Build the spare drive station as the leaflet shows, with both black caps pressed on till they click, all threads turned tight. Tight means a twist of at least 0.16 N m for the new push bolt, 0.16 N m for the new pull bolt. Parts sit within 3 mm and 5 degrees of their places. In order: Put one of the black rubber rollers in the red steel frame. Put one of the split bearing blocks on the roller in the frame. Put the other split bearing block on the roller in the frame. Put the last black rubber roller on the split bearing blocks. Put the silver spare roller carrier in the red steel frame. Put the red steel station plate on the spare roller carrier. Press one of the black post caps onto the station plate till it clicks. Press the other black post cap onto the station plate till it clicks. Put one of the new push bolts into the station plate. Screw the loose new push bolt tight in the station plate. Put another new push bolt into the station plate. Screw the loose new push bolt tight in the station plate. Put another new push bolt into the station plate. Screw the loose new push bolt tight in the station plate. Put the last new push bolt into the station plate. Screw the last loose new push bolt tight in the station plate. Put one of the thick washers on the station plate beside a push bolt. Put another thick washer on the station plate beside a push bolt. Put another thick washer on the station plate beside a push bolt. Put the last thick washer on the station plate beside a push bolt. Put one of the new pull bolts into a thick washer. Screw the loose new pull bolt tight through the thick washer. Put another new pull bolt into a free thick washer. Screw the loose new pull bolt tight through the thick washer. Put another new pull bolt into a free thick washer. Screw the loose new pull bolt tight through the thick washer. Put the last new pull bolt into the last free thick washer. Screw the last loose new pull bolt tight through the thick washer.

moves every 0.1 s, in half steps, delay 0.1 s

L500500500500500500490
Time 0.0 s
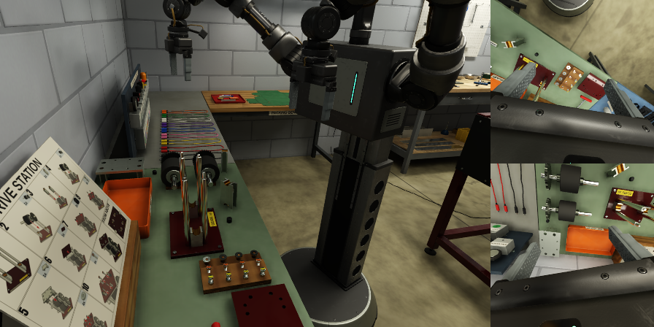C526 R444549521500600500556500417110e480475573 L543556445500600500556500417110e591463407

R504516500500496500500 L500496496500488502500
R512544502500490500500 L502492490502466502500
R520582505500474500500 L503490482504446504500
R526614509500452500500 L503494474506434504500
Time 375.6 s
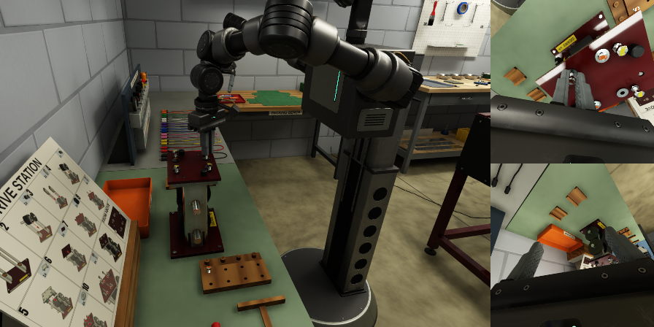C526 R472571573485588455595500469100e515518655 L474592456500600500443500418012e519503419

hold
L500502500500488500500
L500506500500474500500
L502510500500458500500
L502512502500450500500e496512498
L502512502500454500500
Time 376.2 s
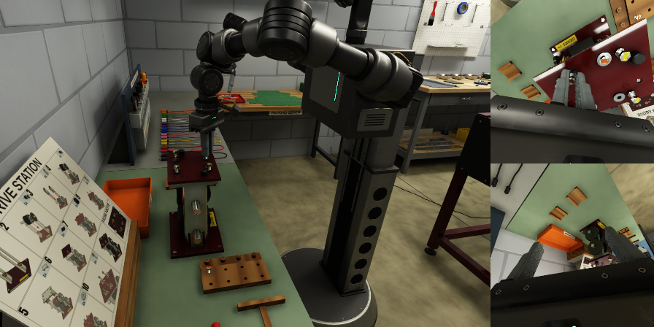C526 R472571573485588455595500469100e515518655 L474593456500600500456500410012e519505418

L500508502500464500500
L502504500500480500500
L502500500
hold
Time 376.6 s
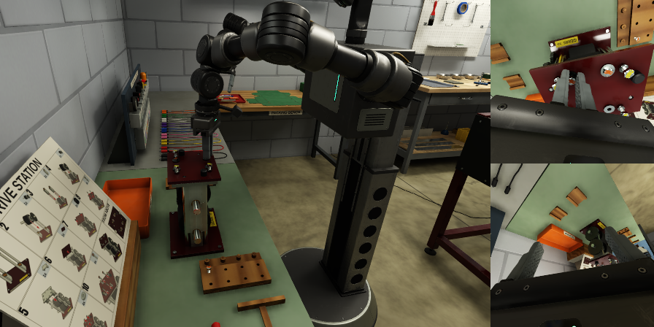C526 R472571573485588455595500469100e515518655 L475595457500600500479500402012e518507418

hold
L500500498500542500500
L500500496500584500500
L498500496500610500500e504476512
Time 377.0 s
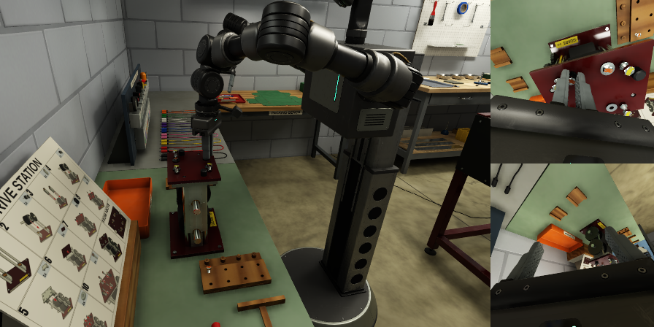C526 R472571573485588455595500469100e515518655 L474595457500600500465500406012e518507418

L498500496500614500500
L496500498500616500500
L496500498500618500500
L496500500500616500500e503474518
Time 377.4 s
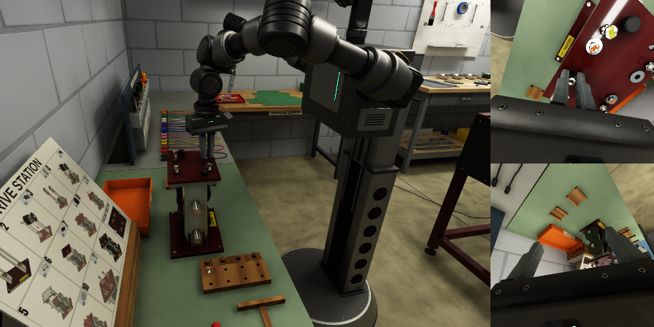C526 R472571573485588455595500469100e515518655 L474595456500600500416500446012e519503420

L496500500500616500500
L496500502500614500500
L496500502500614500500e500494510
L496500502500616500500
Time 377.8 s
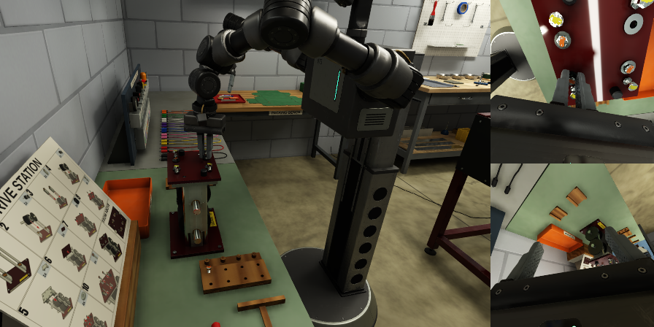C526 R472571573485588455595500469100e515518655 L473595456500600500402500519012e520498423

L498500504500608500510e498504502
L498500502500574500508
hold
hold
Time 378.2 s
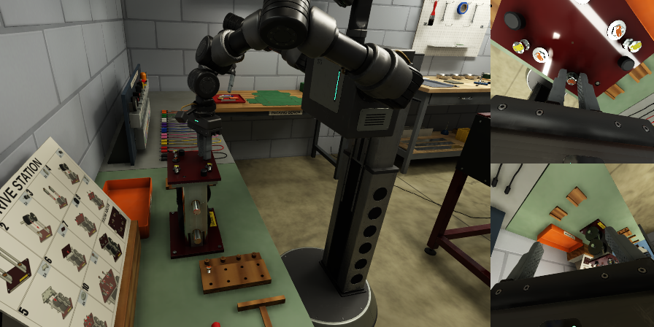C526 R472571573485588455595500469100e515518655 L472595456500600500436500577019e519498424

L502498502500492500500
L504498500500452500500
L504496498500406502500
L506498496500376502500
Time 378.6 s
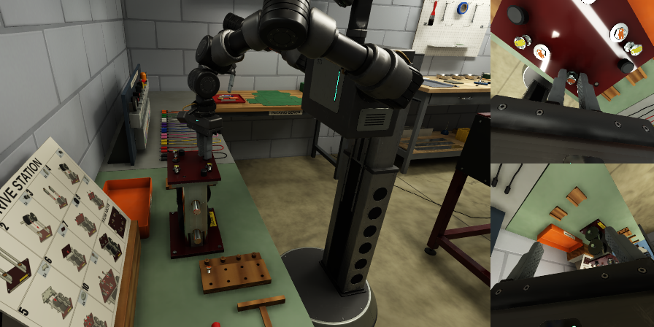C526 R472571573485588455595500469100e515518655 L472595456500600500425500566020e519499424

L506500496500368500500
L506500498500368500500e497524484
L506500500500366500500
L506500502500366500500e498514492
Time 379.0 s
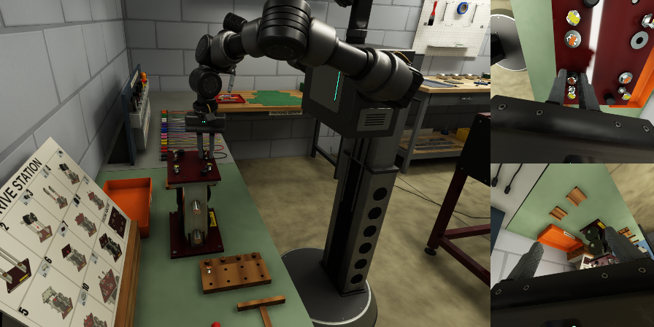C526 R472571573485588455595500469100e515518655 L473595456500600500401500486020e519504419

L506500502500368500500e500506496
L504500504500368500500e500498502
L504500506500374500500e500496504
L502500504502416500500
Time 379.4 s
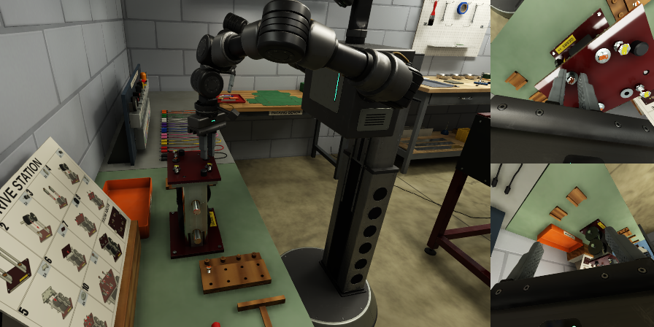C526 R472571573485588455595500469100e515518655 L474595456500600499447499415020e519506418

L502500502500462500488
hold
L500500500500500500500
hold
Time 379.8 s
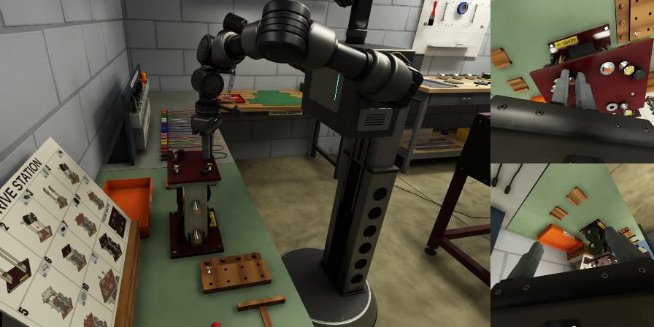C526 R472571573485588455595500469100e515518655 L475595457500600499472499404012e519506418

L500500500500508500500
L500500498500548500500
L498500496500594500500e506480506
L496500496500626500500
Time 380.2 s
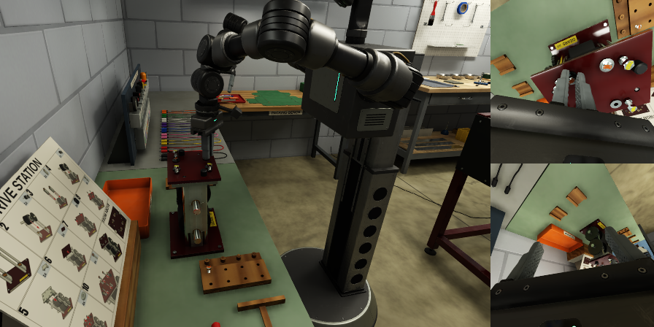C526 R472571573485588455595500469100e515518655 L474595456500600500455500411012e519506419

L496500496500632500500
L496500498500634500500e503472518
L494500500500634500500
L494500500500634500500
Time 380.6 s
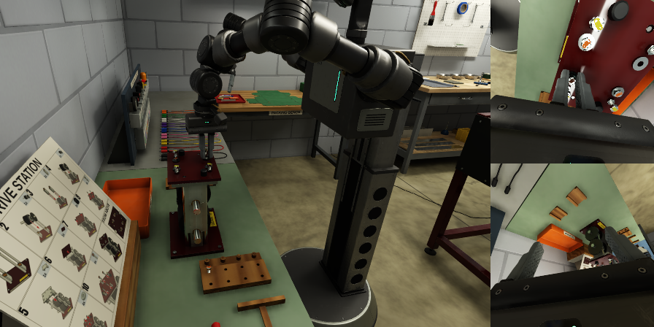C526 R472571573485588455595500469100e515518655 L474595456500600500403500476012e520501421

L496500502500634500500e500490514
L496500504500634500500e498500506
L496500504500626500510
L498500504500584500508
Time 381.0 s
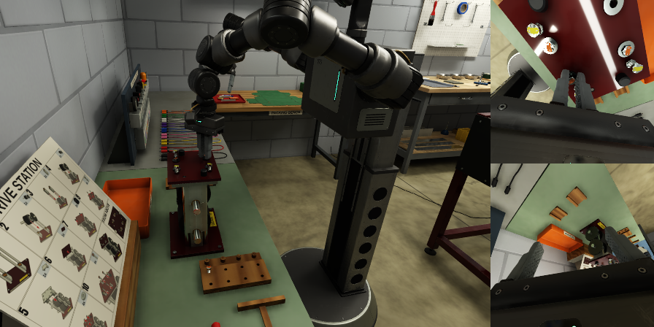C526 R472571573485588455595500469100e515518655 L472595456500600500414500550012e520498424

L500500502500538500500
hold
L502498500500492500500
L504498498500450500500
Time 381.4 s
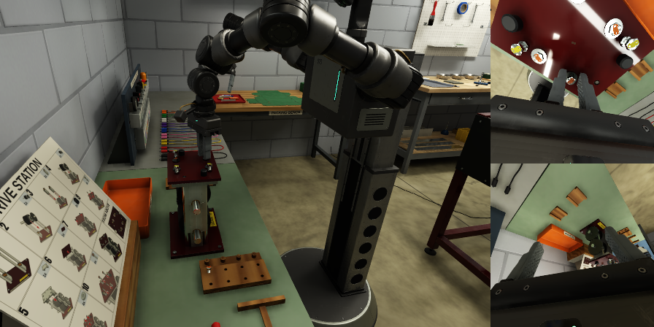C526 R472571573485588455595500469100e515518655 L472595456500600500438500579020e520497425

L506498496500404500500
L506500496500376500500
L506500496500366500500
L506502498500366500500
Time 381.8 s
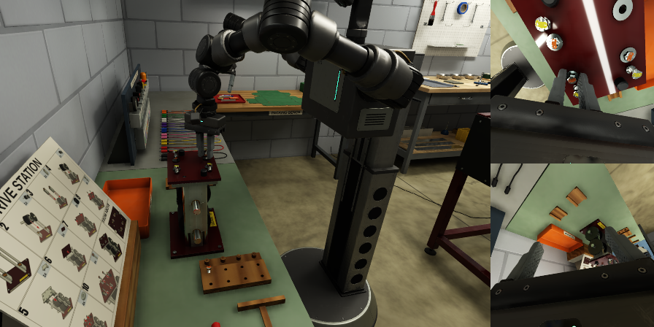C526 R472571573485588455595500469100e515518655 L473595456500600500404500529020e519501422

L506500500500368500500e496524486
L506500502500368500500
L506500504500368500500e500506496
L504500504500368500500
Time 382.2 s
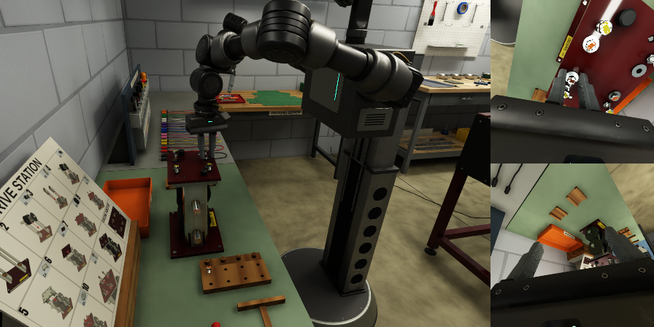C526 R472571573485588455595500469100e515518655 L474595456500600500416500445020e519506418

L504500504500376500500e500494506
L502500504500414500500
L502500500500460500488e502486506
hold
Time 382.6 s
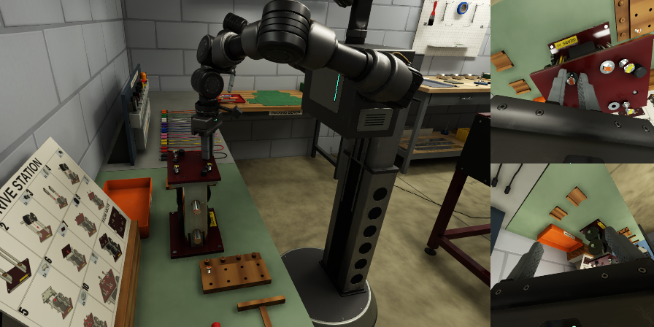C526 R472571573485588455595500469100e515518655 L475595457500600500471500404020e519506418

hold
hold
hold
hold
L500500498500548500500
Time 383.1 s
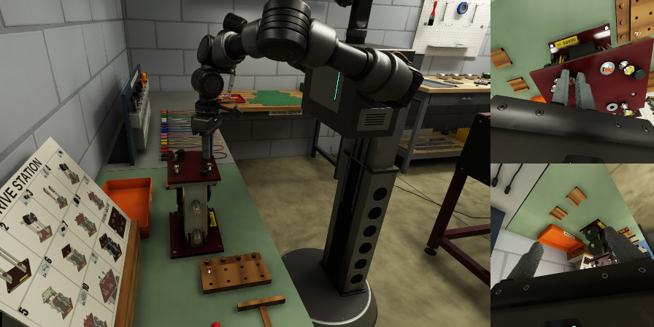C526 R472571573485588455595500469100e515518655 L475595457500600500472500404012e519505419

L498500496500596500500
L496500496500630500500e506474514
L496500496500632500500
L496500498500634500500
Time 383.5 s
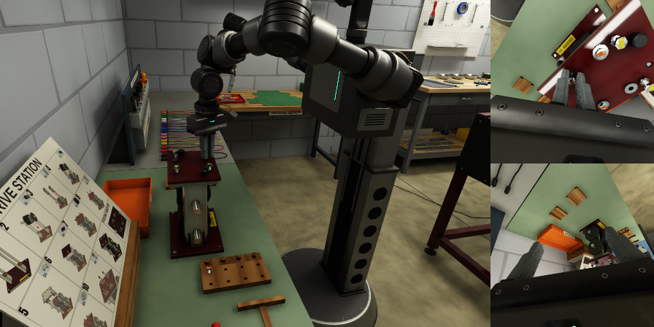C526 R472571573485588455595500469100e515518655 L474595456500600500422500437012e519503420

L494500500500634500500
L494500500500634500500
L496500502500632500500e500492512
L496500504500632500500e498500506
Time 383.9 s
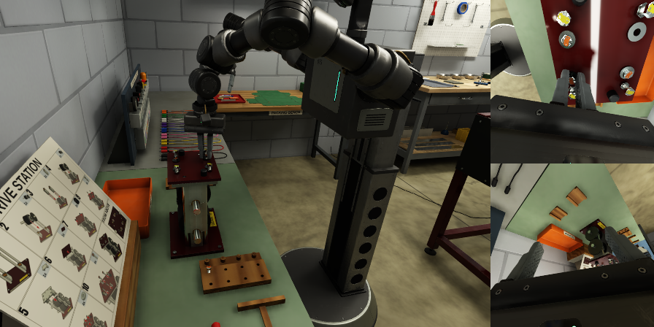C526 R472571573485588455595500469100e515518655 L473595456500600500400500509012e520498423

L496500504500624500510
L498500504500584500508e498502504
L500500502500538500500
L500500500500508500500
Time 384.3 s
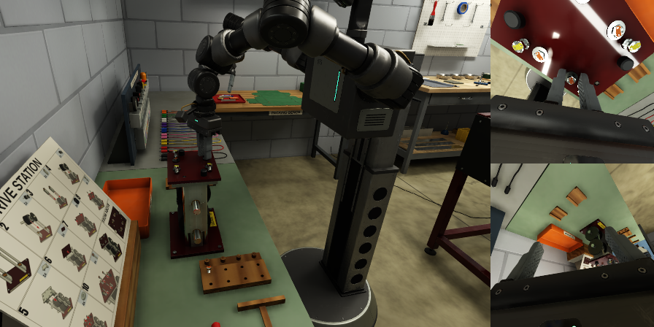C526 R472571573485588455595500469100e515518655 L472595456500600500437500578022e520498425

L504500498500492500500
L504500498500452500500
L506500496500406500500
L506500496500376500500
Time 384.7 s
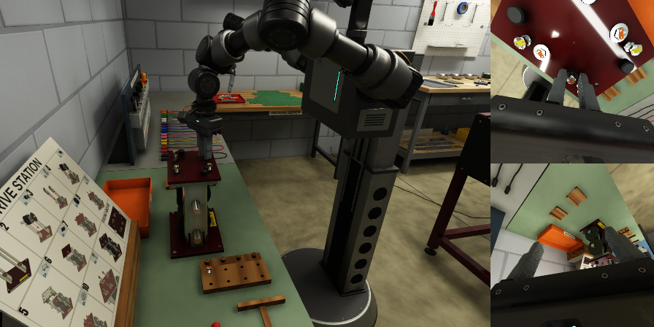C526 R472571573485588455595500469100e515518655 L472595456500600500425500566020e519499424

L506500496500368500500e497524480
L506500498500366500500
L506500500500366500500
L506500502500366500500e496522488
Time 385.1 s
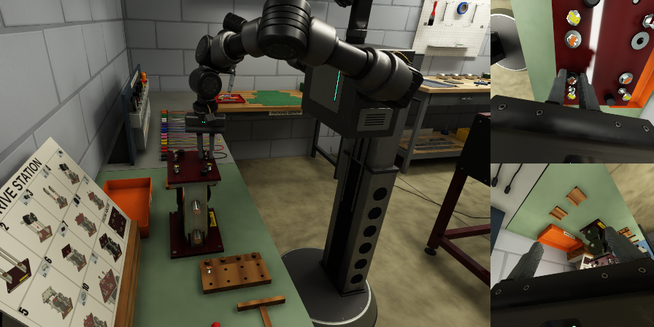C526 R472571573485588455595500469100e515518655 L473595456500600500400500497020e519504419

L506500504500366500500e498506498
L504500504500366500500e500500502
L504500504500376500500e502492504
L502500504500416500500
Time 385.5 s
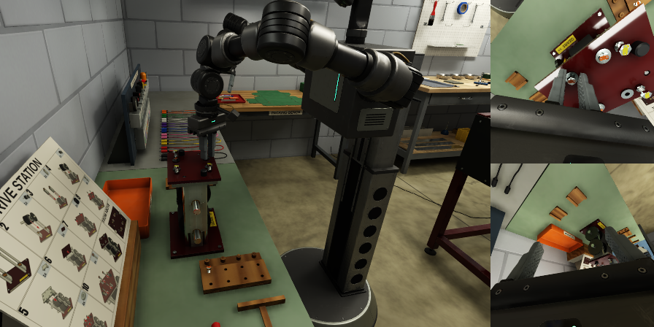C526 R472571573485588455595500469100e515518655 L474595456500600500447500415020e519506418

L502498502500460500488
hold
hold
L500500500
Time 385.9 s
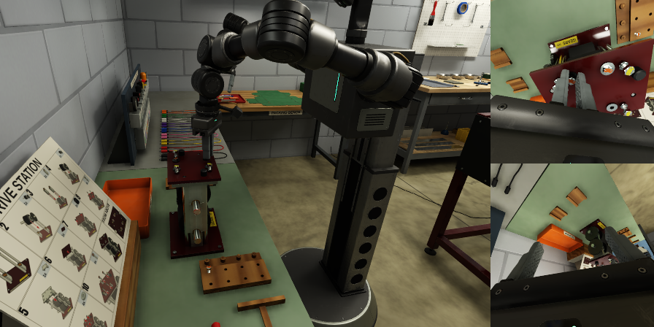C526 R472571573485588455595500469100e515518655 L475595457500600500472500404012e519506418

L500500500500510500500
L500500498500550500500
L498500496500594500500e504480508
L496500496500624500500
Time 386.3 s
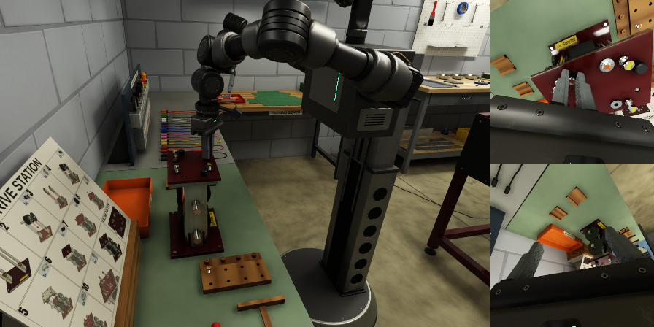C526 R472571573485588455595500469100e515518655 L475595456500600500455500411012e519505418

L496500498500632500500
L494500498500634500500e503474520
L494500500500632500500
L494500502500634500500e501482518
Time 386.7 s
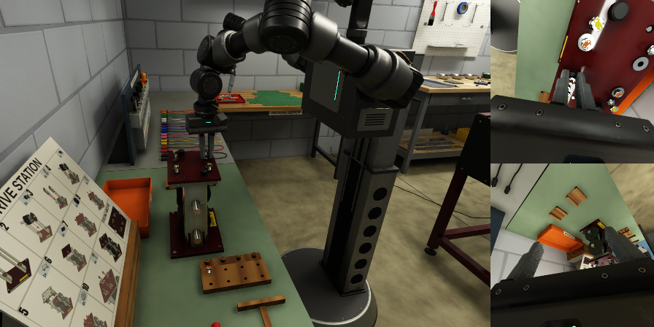C526 R472571573485588455595500469100e515518655 L474595456500600500403500476012e520501421

L496500502500632500500
L496500504500634500500e498500506
L498500504500624500510
L500500504500586500508
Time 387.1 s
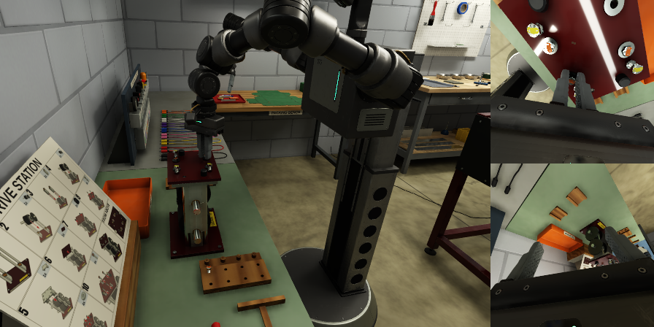C526 R472571573485588455595500469100e515518655 L472595456500600500419500559012e520498424

L500500502
hold
L502500500500492500500
L504500498500450500500
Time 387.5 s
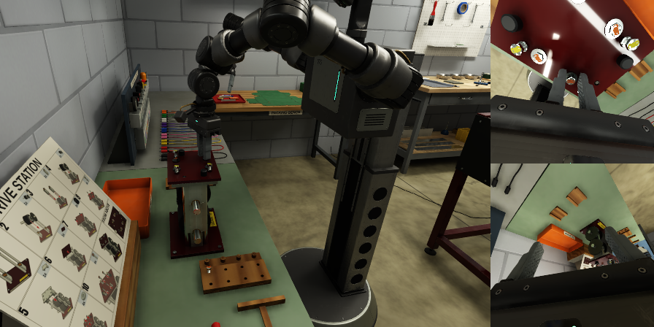C526 R472571573485588455595500469100e515518655 L472595456500600500438500578020e520498425

L506500496500406500500
L506500496500374500500
L506500496500368500500
L504500498500368500500e497524484
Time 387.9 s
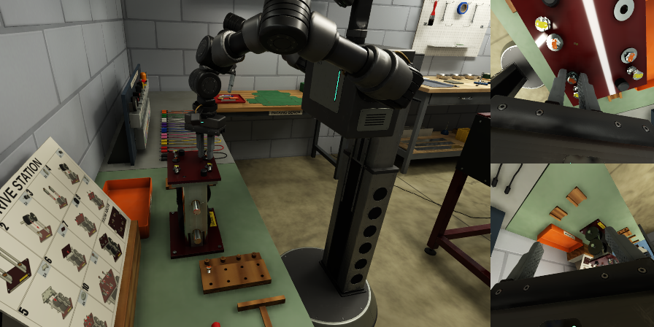C526 R472571573485588455595500469100e515518655 L473595456500600500404500528020e519501422

L506500500500368500500
L506498502500366500500
L508500504500366500500e498510494
L504500504500366500500e498506500
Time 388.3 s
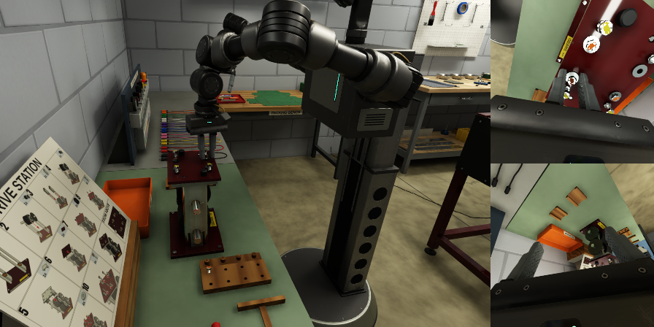C526 R472571573485588455595500469100e515518655 L474595456500600500411500455020e519506418

L504500504500376500500e500494506
L502500504500416500500e502492504
L502498502500462500488
hold
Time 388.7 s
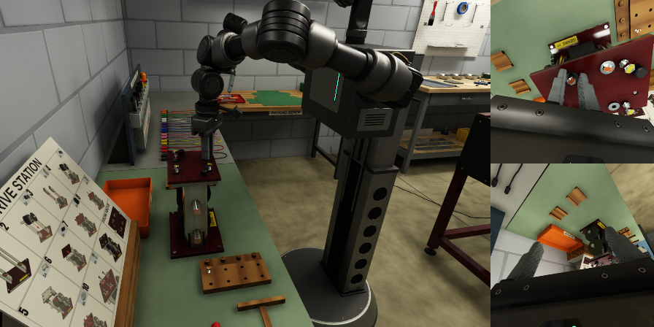C526 R472571573485588455595500469100e515518655 L475595457500600499468499405020e519506419

hold
hold
hold
hold
L500500500500508500500
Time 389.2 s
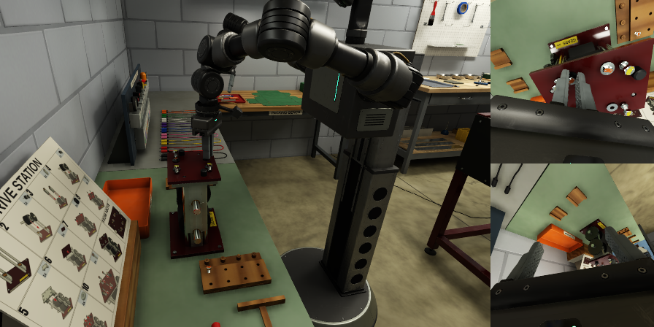C526 R472571573485588455595500469100e515518655 L475595457500600499471499404012e519505419

L498500498500548500500
L498500496500594500500
L496500496500624500500e506474512
L496500498500632500500
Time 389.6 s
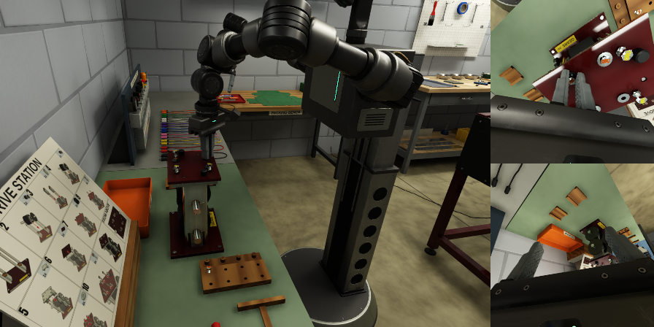C526 R472571573485588455595500469100e515518655 L474595456500600500438500422012e519504419

L494500498500634500500
L494500500500634500500e503474520
L494500502500634500500e501484516
L496500502500634500500e500492512
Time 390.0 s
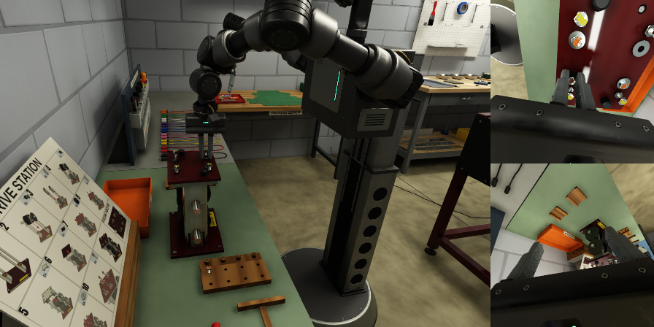C526 R472571573485588455595500469100e515518655 L473595456500600500400500498012e520499422

L496500504500634500500e498502506
L496500504500626500510e496502506
L500500504500584500508
L500500502500540500500
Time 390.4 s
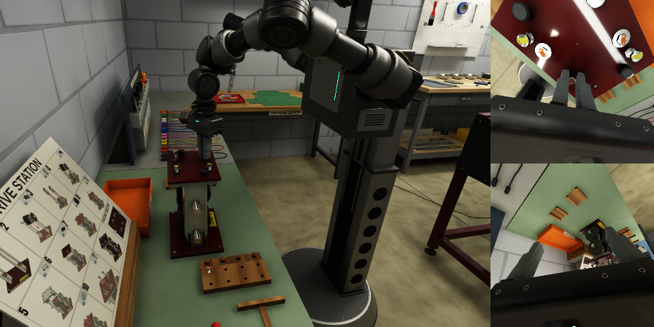C526 R472571573485588455595500469100e515518655 L472595456500600500425500566012e520498424

hold
L500500502500492500500
L502500500500450500500
L504500498500404500500
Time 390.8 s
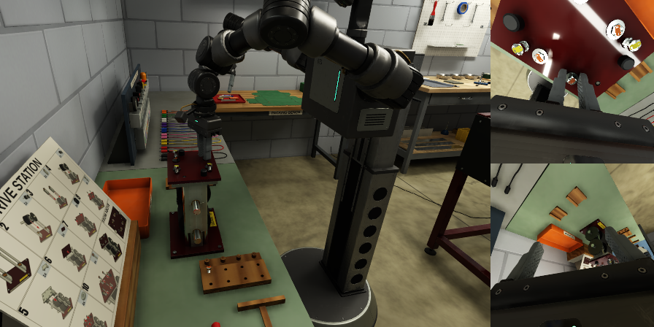C526 R472571573485588455595500469100e515518655 L472595456500600500437500578020e519498424

L506500496500374500500
L506500496500368500500
L506500498500368500500e499524482
L506500500500368500500
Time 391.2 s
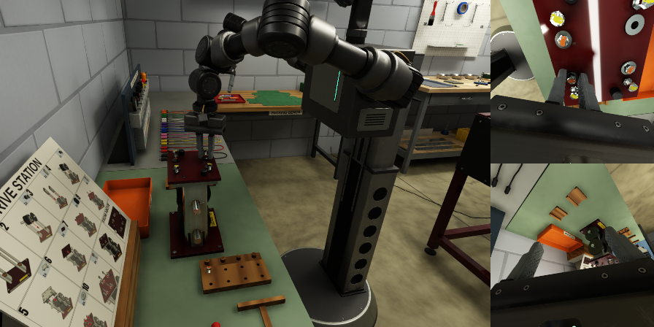C526 R472571573485588455595500469100e515518655 L473595456500600500400500508020e519503420

L508500502500366500500e498518488
L506500504500366500500e500506494
L504500504500366500500e500502498
L504500504500376500500e500496504
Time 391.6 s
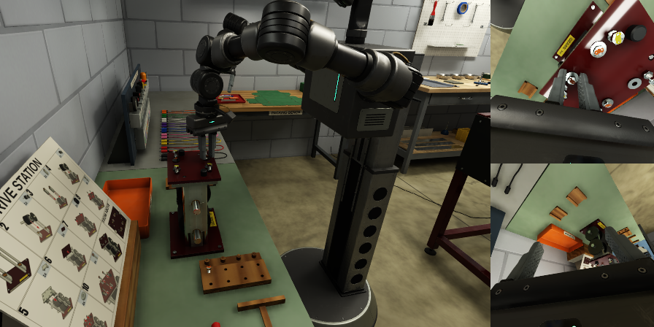C526 R472571573485588455595500469100e515518655 L474595456500600500430500428020e519506418

L504500504500414500500
L502500502500460500488
hold
hold
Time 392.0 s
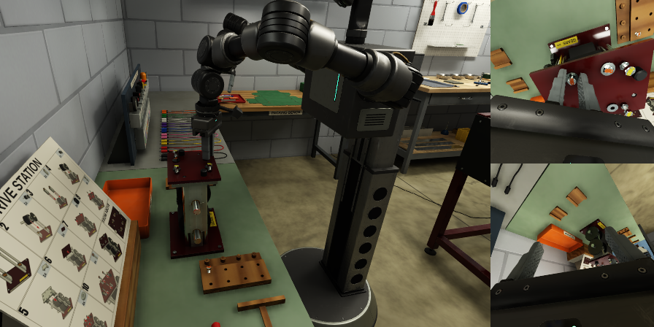C526 R472571573485588455595500469100e515518655 L475595457500600499472499404020e518506418

hold
hold
hold
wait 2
L500500498500550500500e502488506
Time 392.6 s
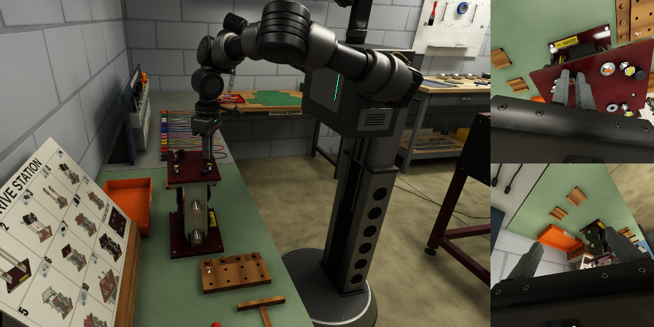C526 R472571573485588455595500469100e515518655 L475595457500600500472500404012e518506418

L498500496500598500500
L496500496500628500500e506472514
L496500496500632500500
L496500498500634500500
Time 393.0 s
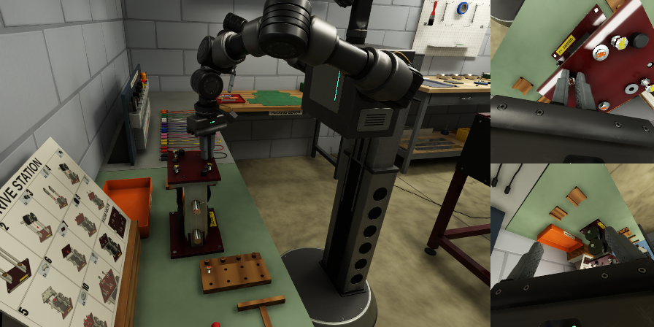C526 R472571573485588455595500469100e515518655 L474596456500600500429500429012e519503419

L494500500500634500500e503472520
L494500500500634500500e501480518
L496500502500634500500e500488514
L496500504500632500500e498502504
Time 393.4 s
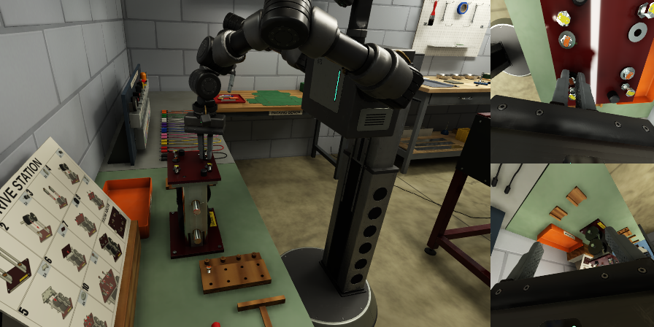C526 R472571573485588455595500469100e515518655 L473596456500600500400500509012e520498423

L496500504500624500510
L498500504500584500508
L500500502500538500500
hold
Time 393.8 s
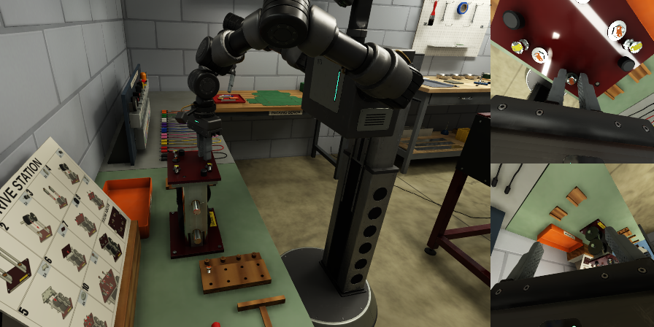C526 R472571573485588455595500469100e515518655 L472596456500600500435500576021e519498425

L502498500500492500500
L504498498500450500500
L506498498500406500500
L506500496500376500500
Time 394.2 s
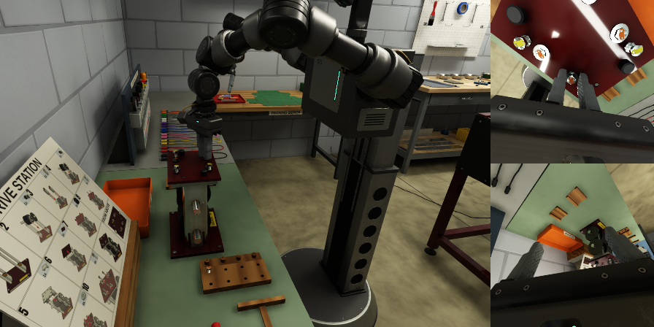C526 R472571573485588455595500469100e515518655 L473595456500600500424500565020e519498424

L504500496500368500500
L504500498500366500500e499524480
L506500500500366500500
L508500502500368500500
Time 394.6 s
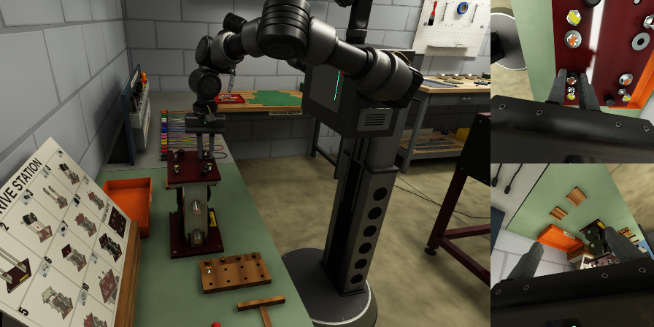C526 R472571573485588455595500469100e515518655 L473595456500600500401500486020e519504420

L508500504500366500500e498514492
L504500504500368500500e498506500
L504500504500376500500e500498502
L502500504500416500500
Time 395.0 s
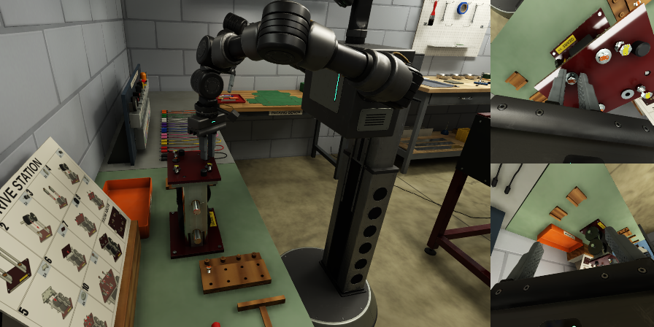C526 R472571573485588455595500469100e515518655 L474595456500600500447500415020e519507418

L502500502500462500488
hold
hold
L500500498500500500500
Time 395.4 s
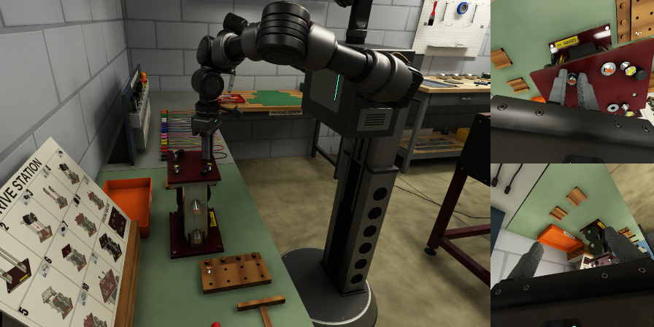C526 R472571573485588455595500469100e515518655 L475596457500600500472500404013e518507418

hold
hold
L500500500500508500500
L500500498500548500500
L498500496500594500500e504478510
